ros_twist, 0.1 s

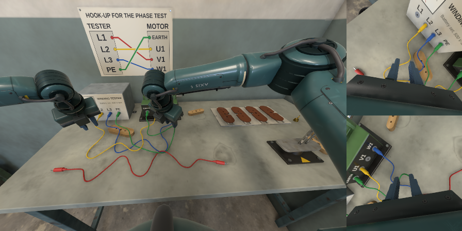R 484 -24 94, 37 -21 -90, -64 -76 -9, 26. L 489 297 97, 39 17 -91, 55 -83 8, 25. Base. Head -4 35. Camera 117 -6 392, 81 -6 -58, -7 -100 0

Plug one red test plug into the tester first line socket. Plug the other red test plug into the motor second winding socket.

right_twist: {linear: {x: -0.083, y: -0.111, z: -0.006}, angular: {x: -0.01, y: 0.08, z: -0.68}}
right_gripper: {position: 0.026}
left_twist: {linear: {x: -0.082, y: 0.049, z: -0.009}, angular: {x: 0.04, y: 0.01, z: 0.58}}
left_gripper: {position: 0.025}
cmd_vel: {linear: {x: 0.000, y: 0.000}, angular: {z: 0.00}}
head: {pan: 0.00, tilt: 0.00}
